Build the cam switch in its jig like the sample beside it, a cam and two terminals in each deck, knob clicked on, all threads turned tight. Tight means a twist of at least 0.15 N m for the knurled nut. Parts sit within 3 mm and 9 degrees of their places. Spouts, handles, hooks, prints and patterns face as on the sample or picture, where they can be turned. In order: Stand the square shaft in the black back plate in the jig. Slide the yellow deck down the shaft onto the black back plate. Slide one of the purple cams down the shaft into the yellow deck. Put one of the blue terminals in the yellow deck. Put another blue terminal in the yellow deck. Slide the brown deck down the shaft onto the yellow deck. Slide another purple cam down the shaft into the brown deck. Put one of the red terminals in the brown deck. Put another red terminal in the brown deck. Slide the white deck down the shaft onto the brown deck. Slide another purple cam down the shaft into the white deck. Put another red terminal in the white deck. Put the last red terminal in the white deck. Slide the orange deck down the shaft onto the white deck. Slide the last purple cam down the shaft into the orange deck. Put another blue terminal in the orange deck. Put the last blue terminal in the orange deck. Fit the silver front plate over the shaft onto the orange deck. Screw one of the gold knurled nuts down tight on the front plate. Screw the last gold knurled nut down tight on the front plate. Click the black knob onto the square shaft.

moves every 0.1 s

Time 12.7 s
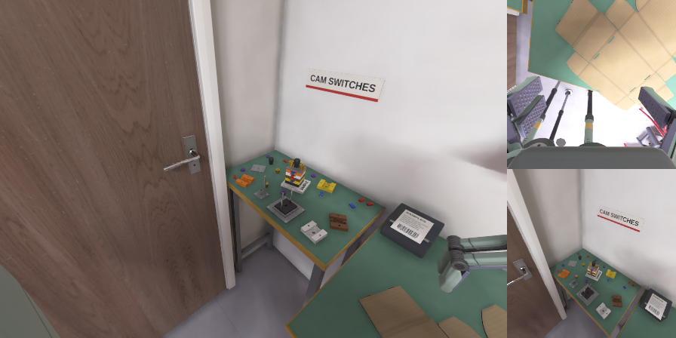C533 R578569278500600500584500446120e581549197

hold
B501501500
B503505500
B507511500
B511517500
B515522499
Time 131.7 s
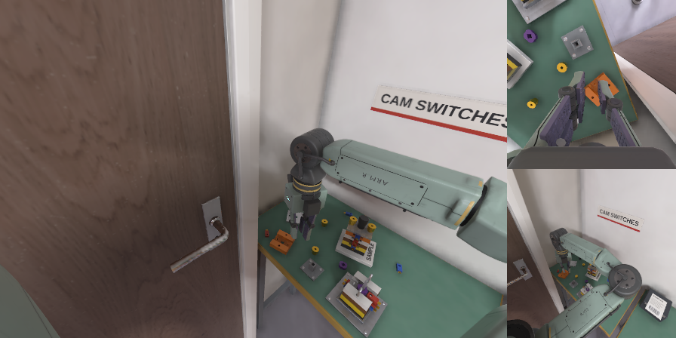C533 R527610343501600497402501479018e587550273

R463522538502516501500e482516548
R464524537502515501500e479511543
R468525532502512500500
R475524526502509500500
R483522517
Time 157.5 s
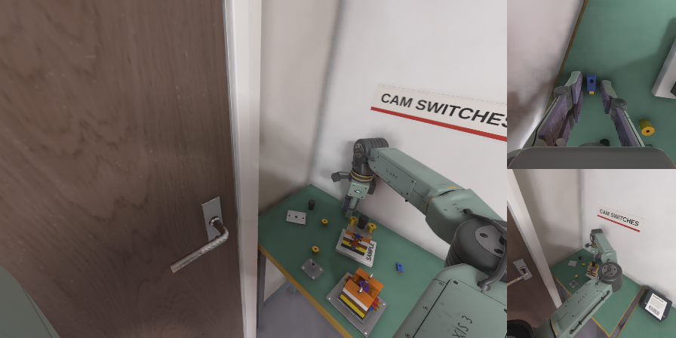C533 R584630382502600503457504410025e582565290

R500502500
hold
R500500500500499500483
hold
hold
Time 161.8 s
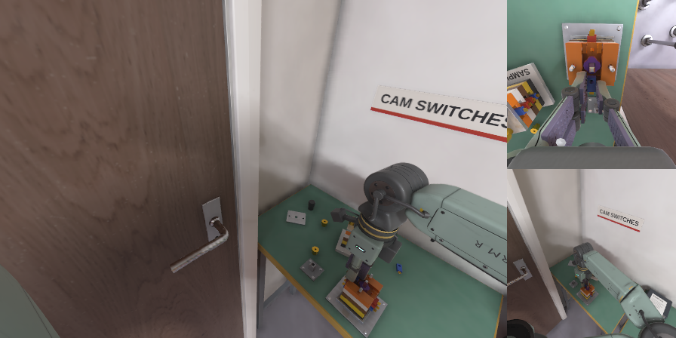C533 R557613315500600500423500436012e593552232

hold
hold
R500500501500501500510
R500500501500501500506
R500500500
hold
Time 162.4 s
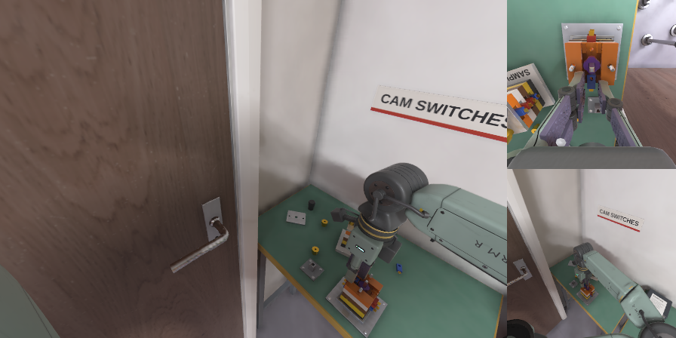C533 R557613315500600500423500437018e593551232

hold
hold
R500489500
R503478501500501500508
R515471505500508500500e498496500
R528474510500518500500e501503502
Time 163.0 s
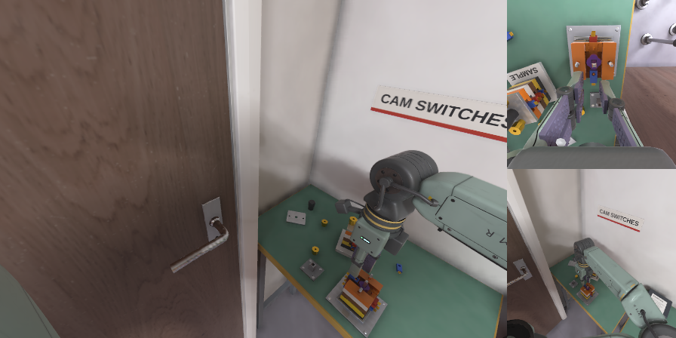C533 R559605316500600500420501440025e592549232

R540488514500528500500e502505503
R547505516500534500500e501502504
R549518516499537500500e501501505
R547524516500538500500
R545529516500538499500
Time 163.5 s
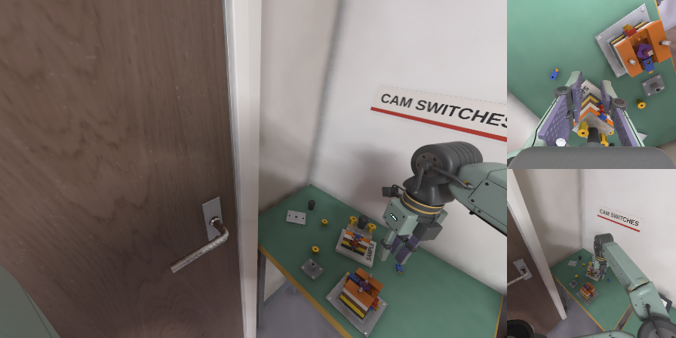C533 R582607324499600499400499495026e593551234

R542532514500537499500
R536533512500531499500
R529531509501523499500
R518526506501514499500
R509520504501507499500
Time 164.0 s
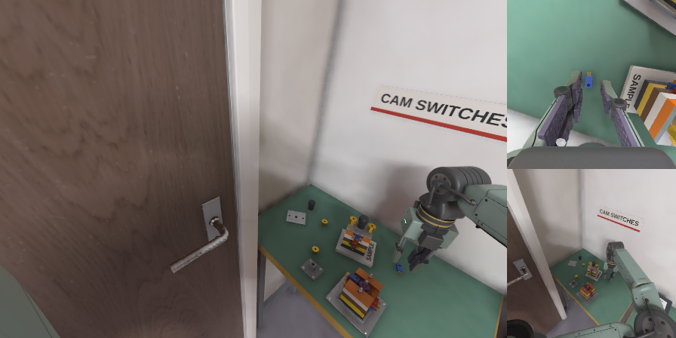C533 R599623329499600500409499542026e595557239

R503511502
hold
hold
hold
R500505500
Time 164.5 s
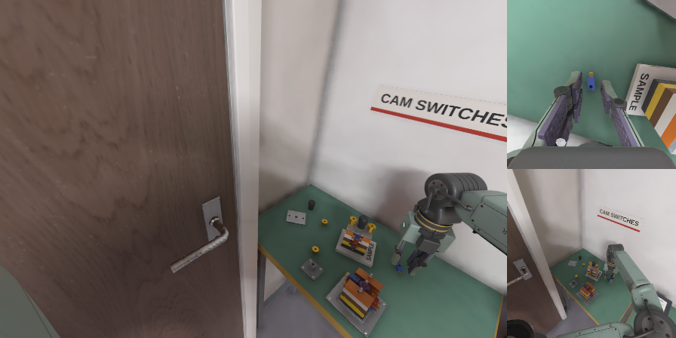C533 R600626330500600500410500544026e596558239

R501510500
R500512500
R500509500
R500506500
R500503500
